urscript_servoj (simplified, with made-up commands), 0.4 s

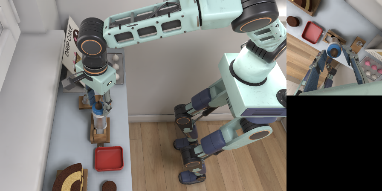R joints -37 47 -38 74 28 69 129, 605 156 181, 0 -1 -100, 76 -65 0, 52. Torso joints 360. Camera 557 578 816, -13 -58 -80, -99 7 11
servoj([-0.6453, 0.8213, -0.6580, 1.2838, 0.4949, 1.2015, 2.2428])
rq_move(159)
set_torso([0.360])

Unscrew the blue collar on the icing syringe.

servoj([-0.6444, 0.8204, -0.6563, 1.2837, 0.4927, 1.2012, 2.2357])
rq_move(239)
